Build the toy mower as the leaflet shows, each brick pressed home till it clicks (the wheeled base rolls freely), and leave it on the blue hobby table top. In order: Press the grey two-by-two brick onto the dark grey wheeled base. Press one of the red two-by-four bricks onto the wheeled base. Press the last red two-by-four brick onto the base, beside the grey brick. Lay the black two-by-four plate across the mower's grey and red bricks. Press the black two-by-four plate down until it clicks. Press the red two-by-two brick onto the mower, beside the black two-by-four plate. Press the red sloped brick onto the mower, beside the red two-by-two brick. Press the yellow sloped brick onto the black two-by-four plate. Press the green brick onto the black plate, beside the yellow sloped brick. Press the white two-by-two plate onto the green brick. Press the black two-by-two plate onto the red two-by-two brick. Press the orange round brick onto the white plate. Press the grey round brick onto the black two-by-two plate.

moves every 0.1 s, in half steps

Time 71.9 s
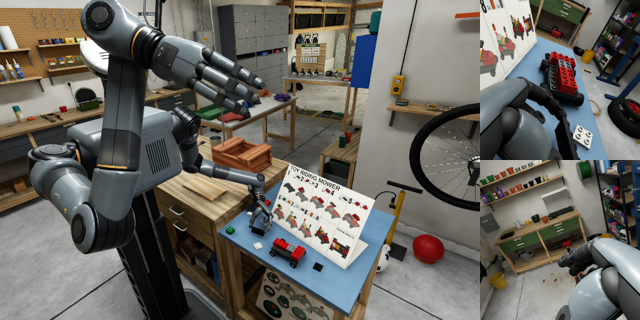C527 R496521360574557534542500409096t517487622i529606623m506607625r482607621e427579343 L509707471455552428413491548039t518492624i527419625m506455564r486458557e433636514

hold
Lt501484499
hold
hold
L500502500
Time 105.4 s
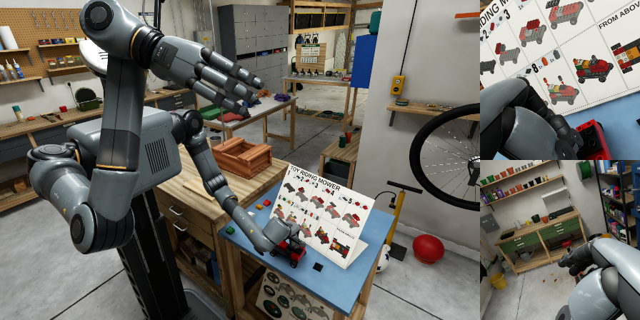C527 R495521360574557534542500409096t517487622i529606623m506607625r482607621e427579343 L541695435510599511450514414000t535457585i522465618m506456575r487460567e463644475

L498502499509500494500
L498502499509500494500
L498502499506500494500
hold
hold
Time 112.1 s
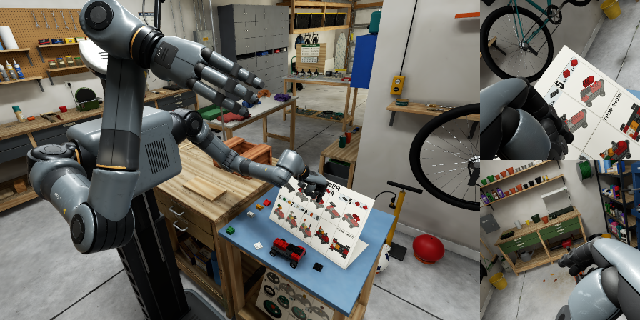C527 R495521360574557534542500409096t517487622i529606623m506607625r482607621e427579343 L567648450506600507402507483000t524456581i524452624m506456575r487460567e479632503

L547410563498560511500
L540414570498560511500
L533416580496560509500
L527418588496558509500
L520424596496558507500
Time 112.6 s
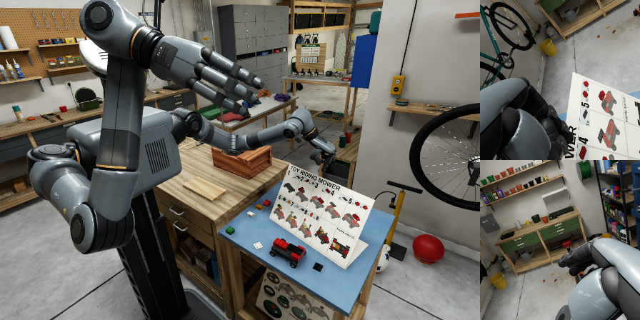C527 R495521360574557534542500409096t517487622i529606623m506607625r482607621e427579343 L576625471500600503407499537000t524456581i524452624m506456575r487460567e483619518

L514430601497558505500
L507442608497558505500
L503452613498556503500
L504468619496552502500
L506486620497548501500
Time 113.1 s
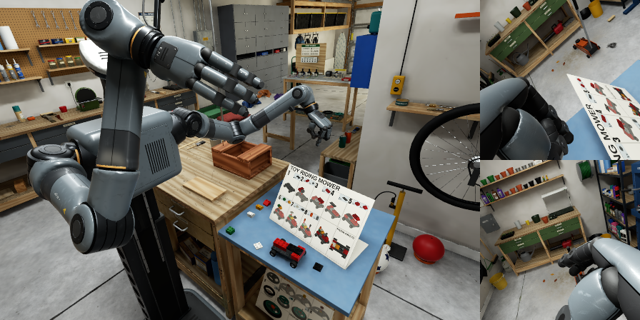C527 R495521360574557534542500409096t517487622i529606623m506607625r482607621e427579343 L578613501499600500436499577000t524456581i524452624m506456575r487460567e486607525

L510512618498544499500
L513534613501540498500
L514550594501532498500
L513554569501522498500
L507536536503512499500
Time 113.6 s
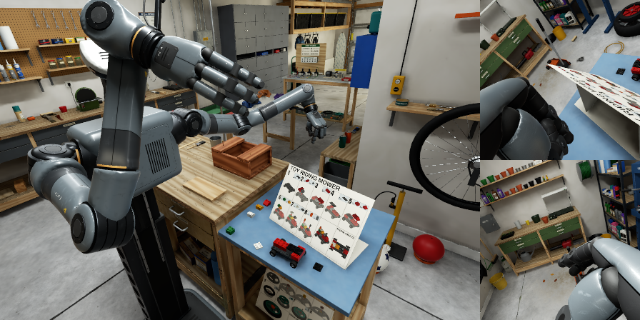C527 R495521361574557534542500409096t517487622i529606623m506607625r482607621e427579343 L581623525500600499462501592000t524456581i524452624m506456575r487460567e493596525

L501512513
hold
L498500499
L500500500500500500500
R500504500 L500506500
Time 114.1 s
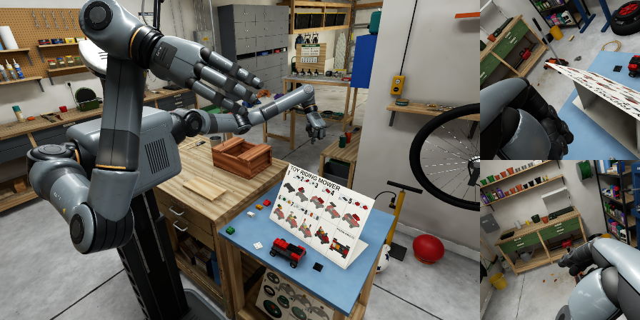C527 R495521360574557534542500409096t517487622i529606623m506607625r482607621e427579343 L581624526500600500463500593000t524456581i524452624m506456575r487460567e494595525

R502514501e500514500 L500514500e500514500
R500524500e500524500 L500524500e500526500
R500532500e502532501 L500532500e501536498
R498538499e500540500 L501538498e500540500
R500548500e500548500 L500548500e500546500
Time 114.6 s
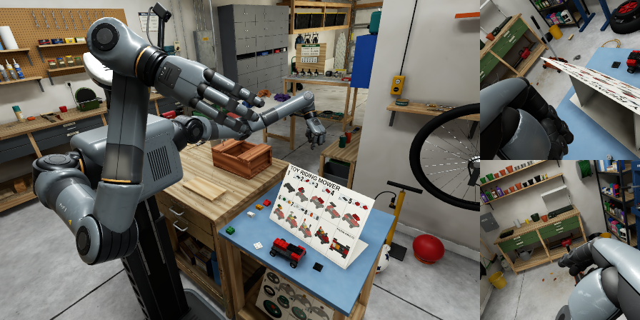C527 R495529360574557534542500409096t517487622i529606623m506607625r482607621e427586343 L581632525500600500462500593000t524456581i524452624m506456575r487460567e494602525

R500556500e498556499 L500554500e498550499
R500552500e498552499 L500552500e498550499
R498548499e500548500 L498548499e498548499
R498544499e500544500 L498544499e500544500
R498544499e500544500 L498544499e500542500
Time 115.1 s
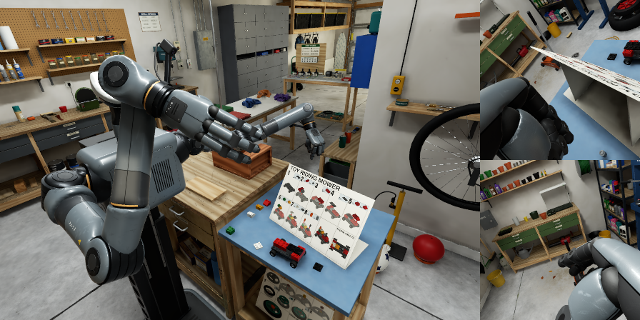C527 R495543360574557534542500409096t517487622i529606623m506607625r482607621e427599343 L581646525500600500462500593000t524456581i524452624m506456575r487460567e493615524

R500540500e500540500 L500540500e500540500
R500538500e500538500 L500538500e500540500
R500540500e500540500 L500540500e500540500
R500540500e500540500 L500540500e500540500
R500538500e500540500 L500538500e500540500
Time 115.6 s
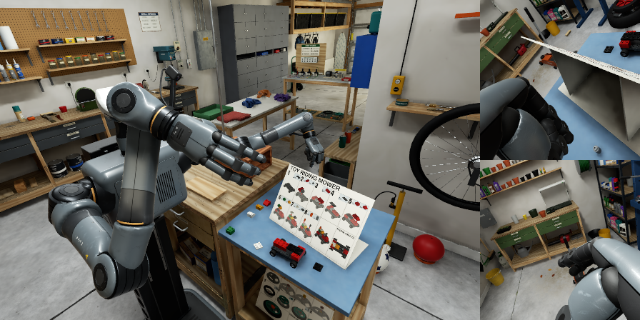C527 R495554360574557534542500409096t517487622i529606623m506607625r482607621e427610343 L582657526500600500462500593000t524456581i524452624m506456575r487460567e493626524

R498540499e500540500 L500540500e500542500
R498544499e500544500 L498542499e500544500
R500542500e500542500 L498540499e500542500
R500540500e500540500 L500540500e500540500
R498540499e500540500 L499540502e500540500
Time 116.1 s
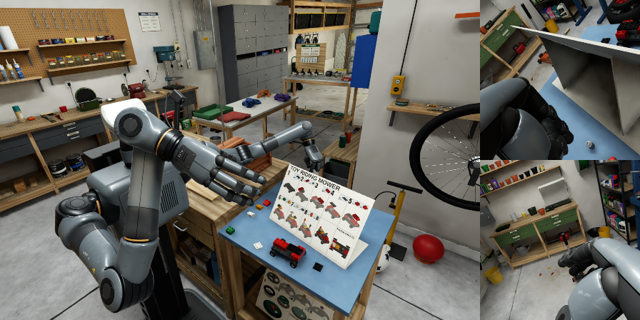C527 R495565360574557534542500409096t517487622i529606623m506607625r482607621e427621342 L581668526500600500462500593000t524456581i524452624m506456575r487460567e493637524

R498538499e500538500 L500538500e500540500
R499538502e502538501 L500538500e500540500
R500540500e502540501 L500540500e500542500
R500544500e500544500 L500544500e500544500
R500544500e500544500 L500544500e500544500
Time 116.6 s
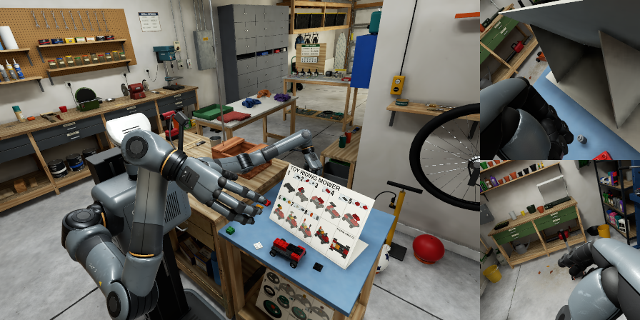C527 R495576360574557534542500409096t517487622i529606623m506607625r482607621e427633343 L582679526500600500462500593000t524456581i524452624m506456575r487460567e493648524

R500542500e500542500 L498540499e500544500
R498534499e502536501 L498534499e500540500
R498526499e502526501 L500526500e502532501
R499516502 L500516500e502520501
hold
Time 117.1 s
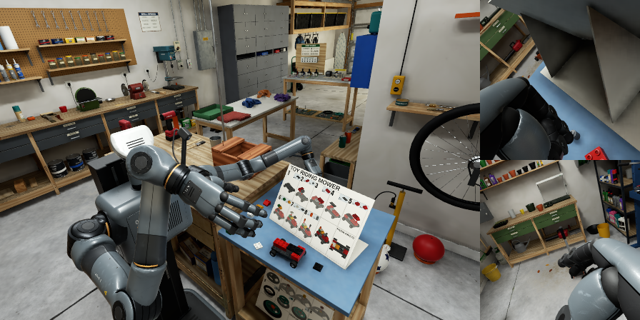C527 R495583360574557534542500409096t517487622i529606623m506607625r482607621e427641343 L582686525500600500463500593000t524456581i524452624m506456575r487460567e494657525

hold
hold
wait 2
Lt500500502i500498501m500500501
Lt499501514i501483504m500499511
Lt496517536i503466504m500485534
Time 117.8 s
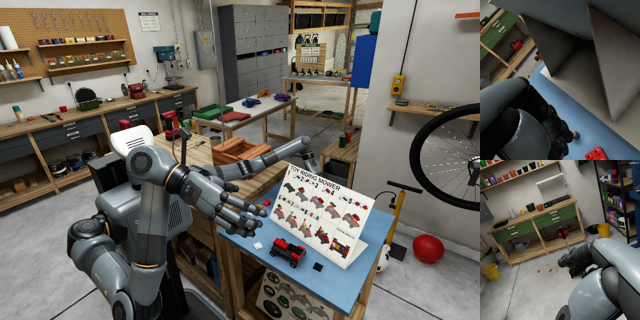C527 R495583360574557534542500409096t517487622i529606623m506607625r482607621e427641343 L581686526500600500462500593000t524456585i524448626m506457578r487460567e494657525

Lt494545540i505451500m500462545
Lt495554524m500443534
Lt497539506i502475496m500458516
Lt499518497i501487496m500474501
Lm500488499
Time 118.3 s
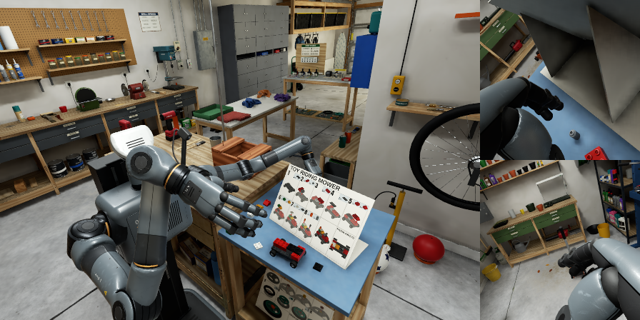C527 R495583360574557534542500409096t517487622i529606623m506607625r482607621e427641343 L581686526500600500462500593096t517511622i529398625m506400626r487460567e494658525

Lm500493499
L502506501t500494502i499506501m500504500
L507528504t500489501i499513501m500512500
L511552505t500484501i499515501m500512500
L511572505t500487500i499512500m500512500
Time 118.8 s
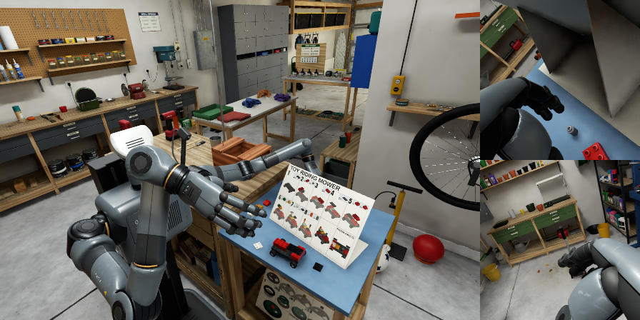C527 R495583360574557534542500409096t517487622i529606623m506607625r482607621e427641343 L583692526500600500462500593079t517501624i528407625m506404625r487460567e495658523

L509572504t500489500i499512500m500512500
L503546502t500488500i499511500m500512500
R498500499 Lt500494500i500505500m500511500
Lt500496500i500504500m500505500
Lt500502500i500501500m500500499
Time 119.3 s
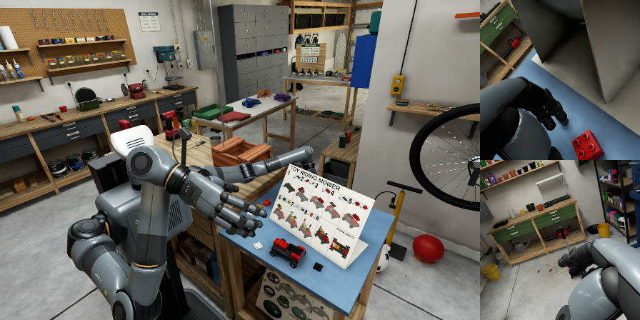C527 R495583360574557534542500409096t517487622i529606623m506607625r482607621e427641343 L584702527500600500462500593050t517487624i527420625m506421625r487460567e496660521

Lt500495500i500504500m500502500r500500499
L497510498t500497500i500501500m500502500
L489526495t500493500i500504500m500504500
L485538494t499500500i500499500m500501500
L488542497t500501500
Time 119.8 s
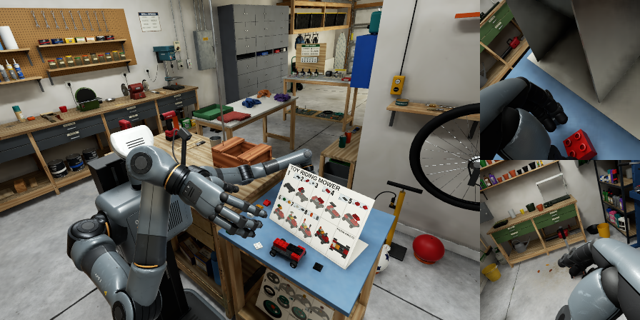C527 R495583360574557534542500409096t517487622i529606623m506607625r482607621e427641343 L582707526500600500462500593042t517482624i526424625m506423624r487460566e493664522

L492538497m500499500r500500501
L498526499t500501500
L500512500
hold
L498500499
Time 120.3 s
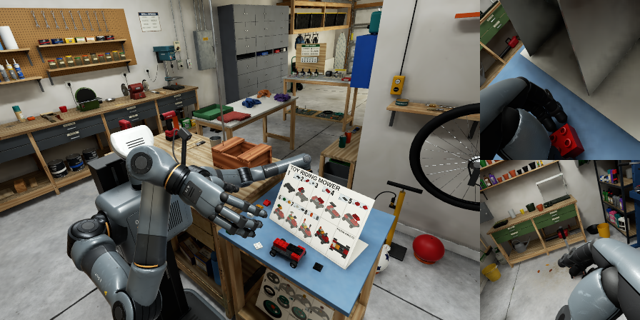C527 R495583360574557534542500409096t517487622i529606623m506607625r482607621e427641343 L581712526500600500462500593046t517484624i526422625m506422624r487460567e492666521

hold
L500500500
Lt500495500i500505500m500505500
hold
Lt500495500i500505500m500505500
Lt500495500i500505500m500505500
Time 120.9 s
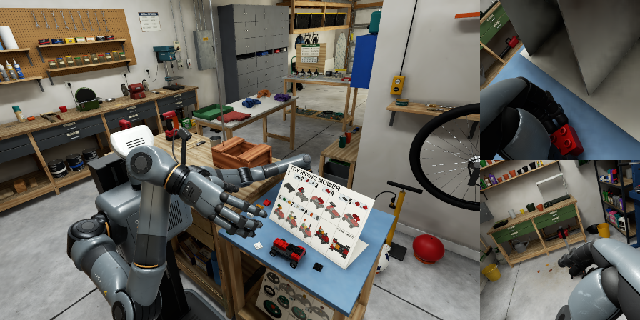C527 R495583360574557534542500409096t517487622i529606623m506607625r482607621e427641343 L581712525500600500462500593036t517480624i526427625m506427624r487460567e492666521

Lt500496500i500505500m500505500
Lt500496500i500505500m500505500
Lt500498500i500505500m500505500
Lt500497499i500501499m500501499
Lt501489498i500504499m500503499r500500498
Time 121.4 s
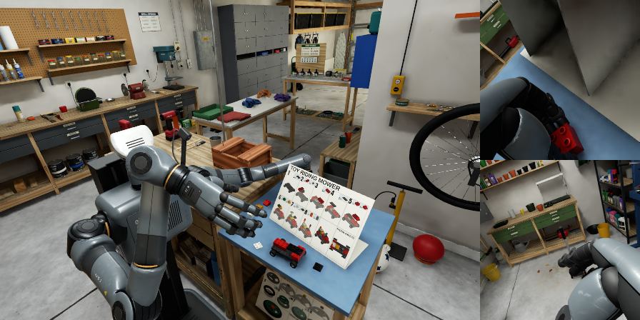C527 R495583360574557534542500409096t517487622i529606623m506607625r482607621e427641343 L581712525500600500462500593029t517477624i525432624m506432624r487460567e492666521

Lt501482495i500506498m500506497r500500497
Lt502481495i499508498m500508497r500500497
Li499510498m500509497r500500497
Lr500500497
Lr500500497
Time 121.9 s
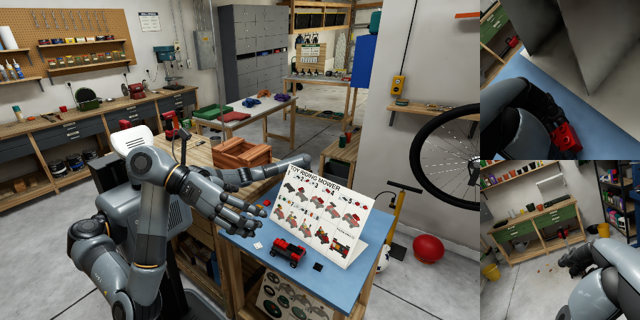C527 R495583360574557534542500409096t517487622i529606623m506607625r482607621e427641343 L581712525500600500462500593026t517475623i525432625m506432624r487460562e492666521

Lr500500497
L500488500
L499462502r500499497
L499436509497498498500
L500422524488496492500
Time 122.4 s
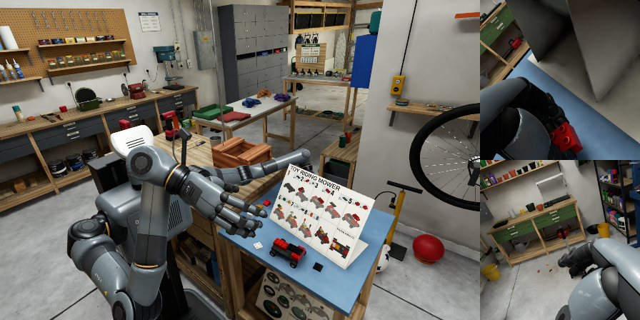C527 R495583360574557534542500409096t517487622i529606623m506607625r482607621e427641343 L581703527501600498462502592026t517475623i525432625m506432624r487459558e492664523

L498424535484496492500r500499499
L500436539486498493500
L500458532491498496500
L500480514495498497500r500499499
hold
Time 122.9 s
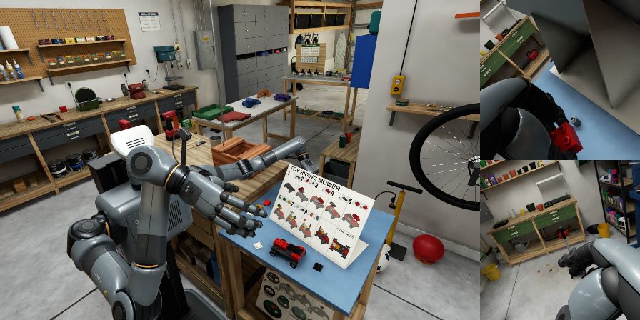C527 R495583360574557534542500409096t517487622i529606623m506607625r482607621e427641343 L581691534507599489460513591026t517475623i525432625m506432624r486458557e493657525

hold
hold
R500498500 L500498500
R500492500e500492500 L500492500e502488501
R498482499e500482500 L500482500e502478501
R498474499e500474500 L500472500e502470501
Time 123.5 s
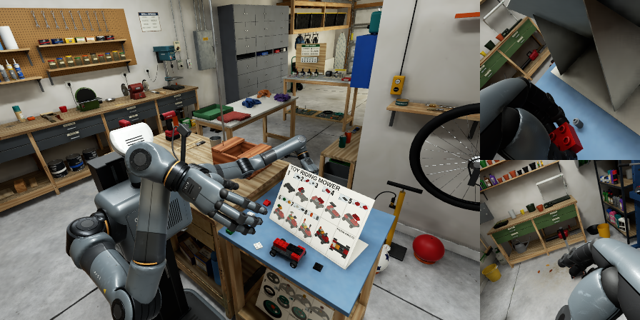C527 R495580360574557534542500409096t517487622i529606623m506607625r482607621e427639343 L582689534507599489460513591026t517475623i525432625m506432624r486457556e493655525

R498466499e500466500 L498464499e500464500
R500456500e500456500 L500456500e500456500
R499448502e500448500 L500450500e502452501
R499442502e502444501 L500442500e502450501
R498448499e502448501 L498446499e502452501
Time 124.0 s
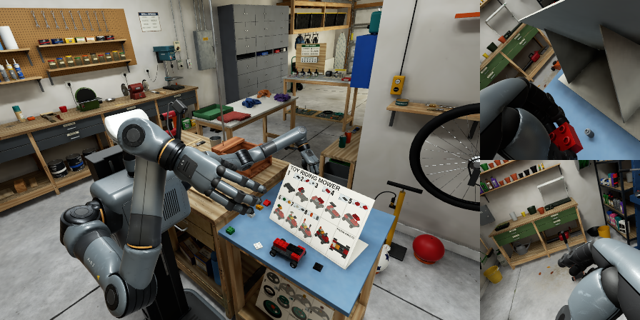C527 R495567360574557534542500409096t517487622i529606623m506607625r482607621e427627343 L582675534507599489460513591026t517475623i525432625m506432624r486457556e493644525

R498452499e500454500 L498452499e500454500
R500456500e500456500 L499456502e500454500
R500452500e500452500 L500452500e502452501
R500454500e500454500 L500452500e500452500
R498454499e500454500 L500454500e500454500
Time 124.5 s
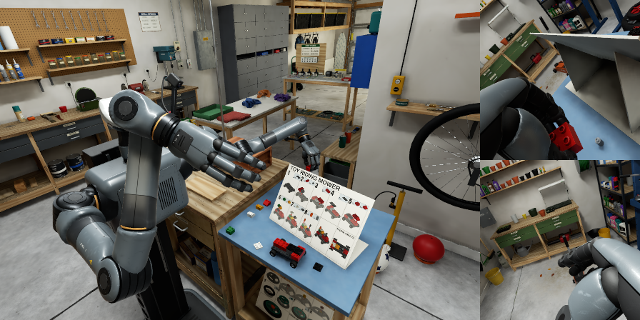C527 R495555360574557534542500409096t517487622i529606623m506607625r482607621e428614343 L582663534507599489460513591026t517475623i525432625m506432624r486457556e493631525

R498458499e500458500 L498458499e500456500
R500454500e500454500 L498454499e500454500
R500454500e500454500 L500452500e501452498
R500454500e500454500 L500454500e503452499
R500456500e500456500 L500456500e500454500
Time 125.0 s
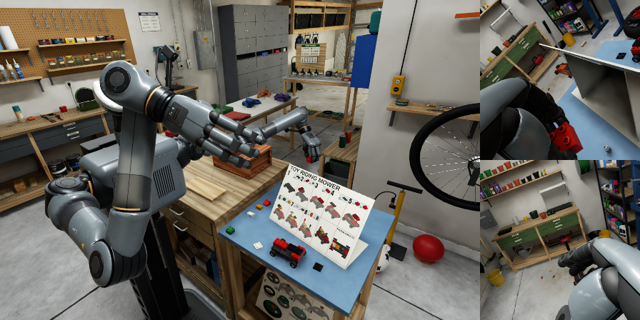C527 R495542360574557534542500409096t517487622i529606623m506607625r482607621e428602343 L582651534507599489460513591026t517475623i525432625m506432624r486457556e493619525

R500454500e500454500 L500454500e500454500
R498452499e500454500 L500452500e500454500
R498456499e500456500 L498456499e500456500
R498458499e500458500 L498456499e500456500
R499454502e500454500 L500454500e500454500
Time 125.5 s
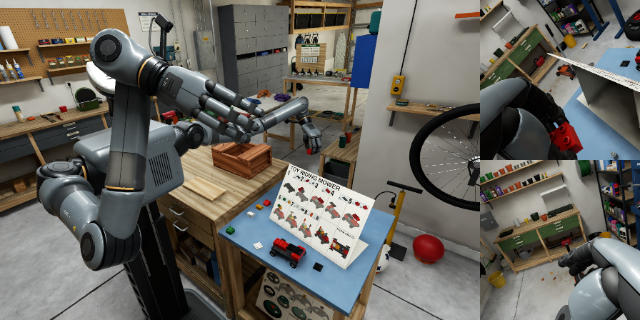C527 R495530360574557534542500409096t517487622i529606623m506607625r482607621e428590343 L582639534507599489460513591026t517475623i525432625m506432624r486457556e493607525

R499454502e500454500 L500454500e502454501
R500458500e498458499 L499458502e500456500
R500466500e498466499 L497466501e501458498
R498474499e498474499 L498474499e501466498
R498484499e498484499 L501484498e501480498
